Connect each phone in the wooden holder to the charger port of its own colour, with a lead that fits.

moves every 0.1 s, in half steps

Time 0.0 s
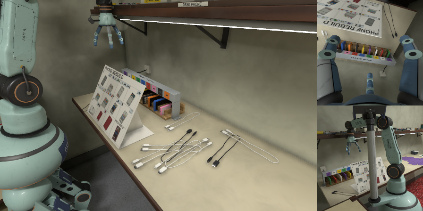C528 R434539501501600500466500594142t500418647i571541647m429541647e391475425

Rt500501500i499500500m501500500
R499516499497502503500t500512500i490494500m510494500
R499542496490502507500
R501548482487514516500t500510499i491495499m509495499
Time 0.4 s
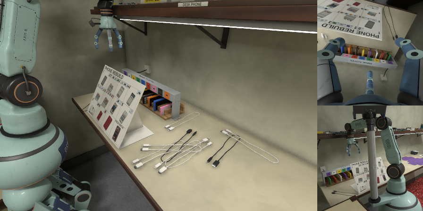C528 R433543500498600497468502595125t500429647i561535647m439535647e392475427

R502534460490534524500t500507499i491495499m509495499
R519528440493548530500t500506500i490495500m510495500
R516504507500500503500t500505500i490494500m510494500 B500500500
Rt500506500i489494500m511494500
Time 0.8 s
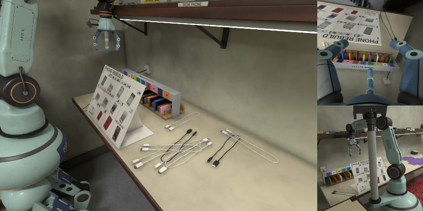C528 R431545497492600496474502597105t500436647i551530647m449530647e392476427

Rt500507500i496497500m504497500
Rt500508500i496497500m504497500
R518504507t500509500i497498500m503498500
R511504506t500498500i496498500m504498500
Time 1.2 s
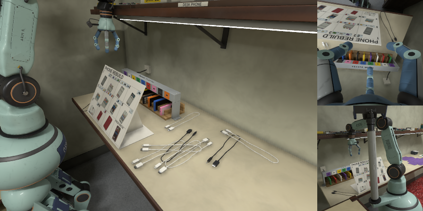C528 R431545497492600496474502597089t500446646i545526647m455526647e392476427

R506502500t500499500i494497500m506497500
R501500496t500501500i495497500m505497500
R497496494
R497496494t500504500
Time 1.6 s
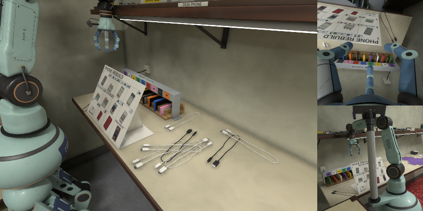C528 R431544497492600495475502597080t500447647i539523647m461523647e391475425

Rt500504500
hold
Rt500503500
Rt500501500i504503500m496503500
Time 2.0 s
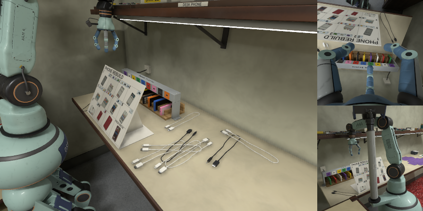C528 R430544497492600495474502597077t500451647i539522647m461522647e391475425

Rt500499500 B501498501
Rt500499500 B501495503
Ri502501500m498501500 B502491505
B503486508
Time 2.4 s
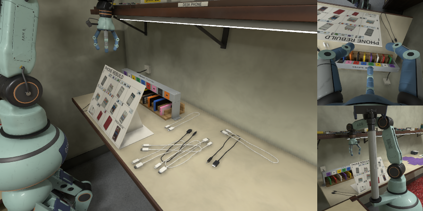C528 R431544495492600495473503596083t500450647i543525647m457525647e392475424

B504482510
B504479512
B505476514
B506473516
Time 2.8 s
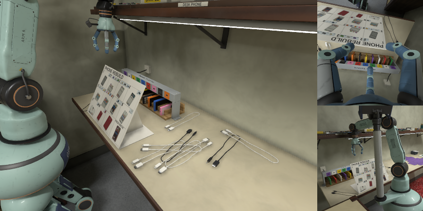C528 R432544489492600495470503595084t500450647i543525647m457525647e396475416

B507470517
B507468519
B508465520
B508464521
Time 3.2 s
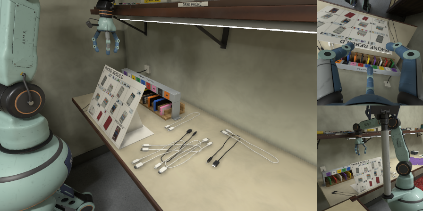C528 R436544480493600494464503593084t500450647i543525647m457525647e403475406

B509463522
B509462522
B509461522
B508462522
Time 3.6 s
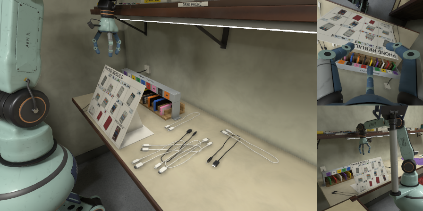C528 R440544469493600494458502591084t500450647i543525647m457525647e412475394

B508462522
B508463522
B508465520
B508467519
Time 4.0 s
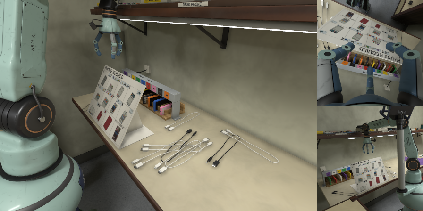C528 R444544460493600494453502588084t500450647i543525647m457525647e422475382

B507468518
B506471517
B506474516
B505477514
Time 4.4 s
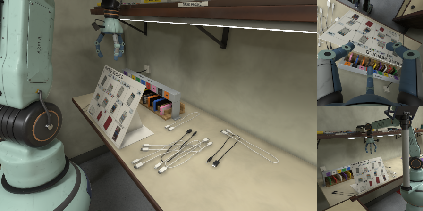C528 R449544452493600493448502585084t500450647i543525647m457525647e430475374

B504480511
B504484509
B503488507
B502492505
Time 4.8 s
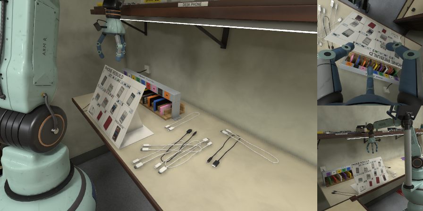C528 R451544449494600493446502584084t500450647i543525647m457525647e435475369

B501496502
hold
hold
R518494484504514501500
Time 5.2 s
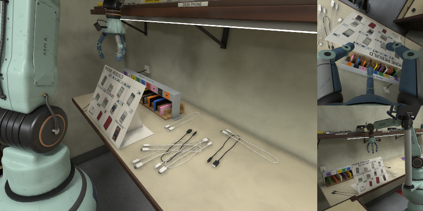C528 R451544448493600493447502585084t500450647i543525647m457525647e436475368

R539486466507532504500
R546478456511546506500
R543476458516556507500
R539480463517560508500
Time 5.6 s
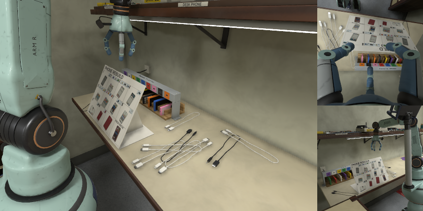C528 R461539440488599507481491598084t500450647i543525647m457525647e435472357

R536488466514560511500
R535498467511560511500
R534506468509562514500
R532516470507560515500
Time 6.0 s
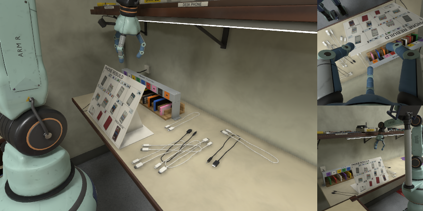C528 R468540433485596522527483595084t500450647i543525647m457525647e431470348

R535526470504560516500
R536534468500558517500
R535540467499556518500
R532536470499548516500
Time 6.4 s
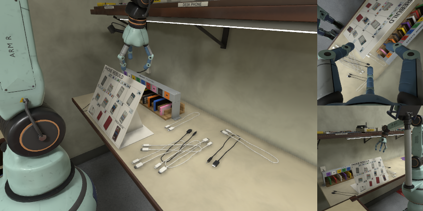C528 R476547426483594530566489574084t500450647i543525647m457525647e428470346

R528530474497536511500
R524522479497524506500
R521516481497516503500
R513508487499508501500
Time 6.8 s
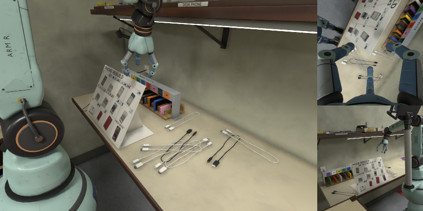C528 R481551422484594531578493562084t500450647i543525647m457525647e428470346

R507504496
hold
hold
hold
R513516484510500507500
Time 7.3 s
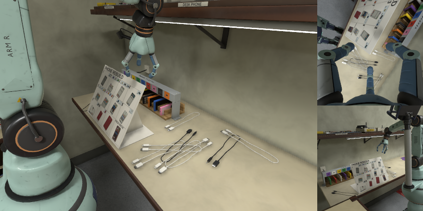C528 R481552422484594531579493562084t500450647i543525647m457525647e428470347

R528532469519500515500
R538542461526498525500
R539542466530498535500
R535542476526500545500
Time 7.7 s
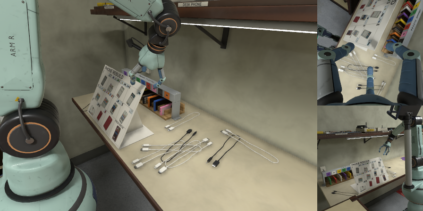C528 R488559415467582547579497561084t500450647i543525647m457525647e437471352

R528538486516502552500
R516536501503504557500
R506532514492504554500
R495526526484502543500
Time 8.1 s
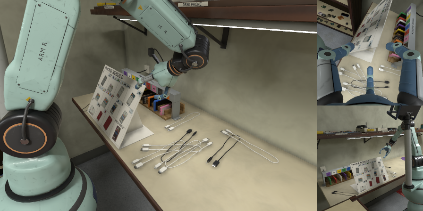C528 R491567414440561551576526559084t500450647i543525647m457525647e460479359

R483520534479500533500
R475516543482500524500
R468514550487500516500
R453510568493500507500
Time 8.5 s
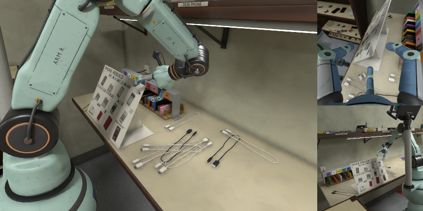C528 R486570422429555545570546555084t500450647i543525647m457525647e467484366

R440508584
R429506593500500500500
R425504594
R428500591
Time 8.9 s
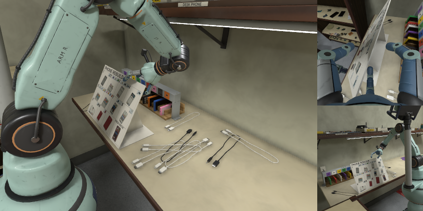C528 R471572442428554543569549554084t500450647i543525647m457525647e462485373

R429498587
R436498577
R446498564
R460498547501502501500
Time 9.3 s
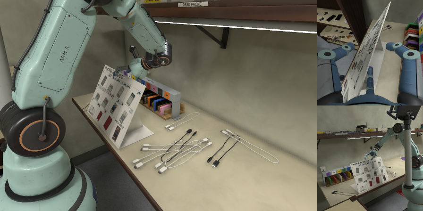C528 R457572459428555543569549554084t500450647i543525647m457525647e458485379

R471496533
R483498517
hold
R499500501
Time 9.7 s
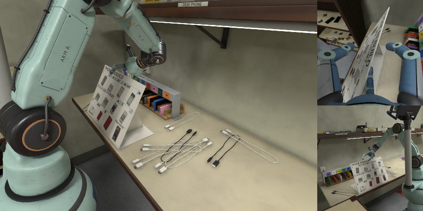C528 R453571464428554544569549554084t500450647i543525647m457525647e456485381

hold
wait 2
Rt500505500i496497500m504497500
hold
Rt500505500i496497500m504497500
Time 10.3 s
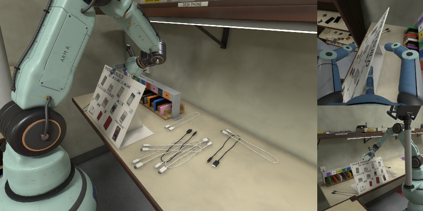C528 R453571464428554544569549554077t500454647i541523647m459523647e456485381

Rt500505500i496498500m504498500
Rt500505500i495498500m505498500
Rt500505500i495498500m505498500
Rt500505500i496497500m504497500
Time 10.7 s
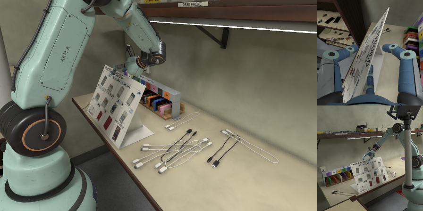C528 R453571464428554544569549554066t500459647i536521647m464521647e456485381

Rt500505500i496497500m504497500
Rt500505500i496497500m504497500
Rt500505500i495498500m505498500
Rt500505500i495498500m505498500
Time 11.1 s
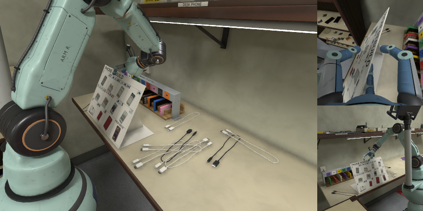C528 R453571464428554544569549554053t500467647i530517647m470517647e456485381

Rt500505500i495498500m505498500
Rt500505500i496497500m504497500
Rt500505500i496497500m504497500
Rt500505500i496497500m504497500
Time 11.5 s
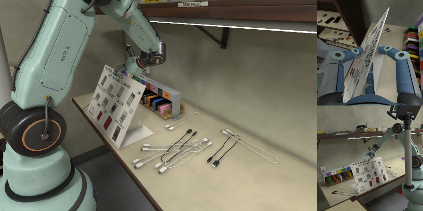C528 R453571464428554544569549554040t500473647i525514647m475514647e456485381

Rt500505500i495497500m505497500
Rt500505500i495497500m505497500
Rt500505500i495497500m505497500
Rt500505500i495497500m505497500
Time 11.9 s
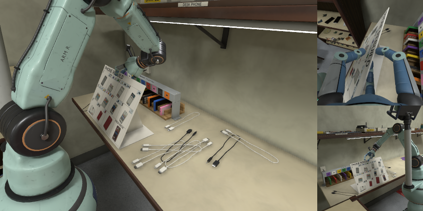C528 R453571464428554544569549554028t500479647i520511647m480511647e456485381

Rt500505500i499500500m505497500
Rt500505500m505497500
Rt500505500m501500500
Rt500505500m500500499
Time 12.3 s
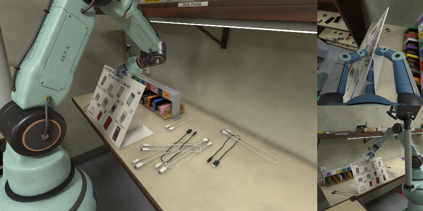C528 R453571464428554544569549554021t500486647i519511647m484510647e456485381

Rt500505500
Rt500505500
Rt500505500
Rt500505500
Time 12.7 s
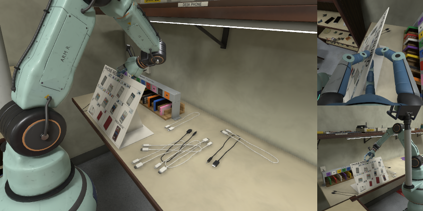C528 R453571464428554544569549554018t500492647i519512647m483511647e456485381

Rt500502500i499499500
Rt500502498i494496498m505496498
Rt500505496i490493495m509493495
Rt500508495i488492494m512492494
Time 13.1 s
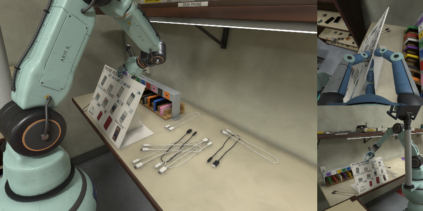C528 R453571464428554544569549554009t500494646i514509645m488509645e456485381

Ri492494495m508494495
Rt500509495i496495497m505494497
Ri498495499m503494498
Ri499494499m502493498
Rt500509495
hold
Ri499493498m502492498
hold
hold
Ri500493498m501491497
hold
hold
Ri501493499m500492498
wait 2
R494492494
